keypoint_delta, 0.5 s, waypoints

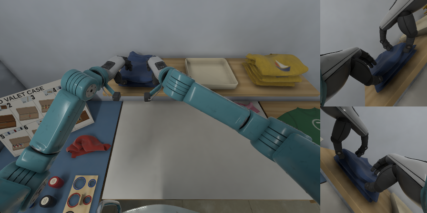R -31 370 479, -19 83 52, -28 -56 78, 41, tips 15 19 124, 21 75 125, 4 75 125. L -134 369 479, 19 83 52, -28 55 -78, 41, tips 15 -19 124, 21 -74 125, 4 -75 125. Base. Head 0 50. Camera 772, 0 76 65, 100 0 0

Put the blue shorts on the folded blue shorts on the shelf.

R561434430496494511498496502t500500500i500499500m501500500 L440434430504493513501494503t500501500i500500500m500500500 B500500500 E500499
